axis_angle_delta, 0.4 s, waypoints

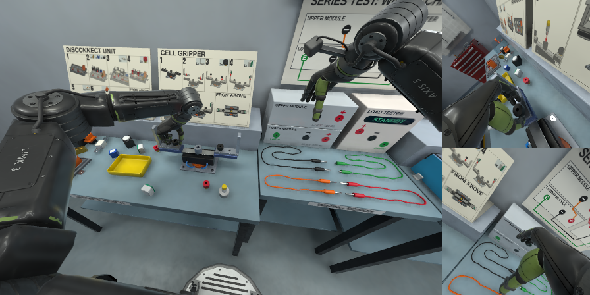R 555 -200 302, 0 0 -100, 100 0 0, 96, tips 15 -12 123, 21 106 124, 4 106 125, -13 107 122, -28 104 102. L 530 271 121, 0 -1 -100, -5 -100 1, 31, tips 15 -24 124, 24 -69 126, 6 -69 125, -10 -40 66, -22 -39 59. Base. Camera 105 12 531, 71 10 -70, 15 -99 0

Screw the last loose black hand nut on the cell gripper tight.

right position: 0.0 -0.1 0.0
left position: 0.0 -0.1 0.2; rotation: 0.03 0.00 1.00 27.7; gripper: 1.7; thumb: 0.0 -1.0 -0.2; index: 0.0 0.9 -0.1; middle: 0.0 0.8 -0.1; ring: 0.0 0.0 -0.1; little: 0.0 0.0 0.0
base: 0.0 0.0 0.0
